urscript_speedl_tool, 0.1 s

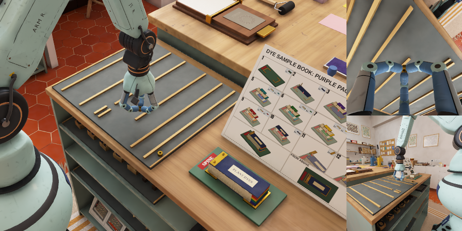R -75 823 872, 0 100 1, -83 0 55, 10, tips 0 -13 132, 11 6 132, -11 6 131. Base. Camera 880, 2 70 72, 100 -3 0

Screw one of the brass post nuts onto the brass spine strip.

speedl(in_tool([0.027, -0.222, -0.014, 0.03, -0.03, -0.47]), a=5)
rq_move(255)
set_thumb([0.000, 0.000, 0.000])
set_index([0.000, 0.000, 0.000])
set_middle([0.000, 0.000, 0.000])
set_base([0.000, 0.000, 0.00])
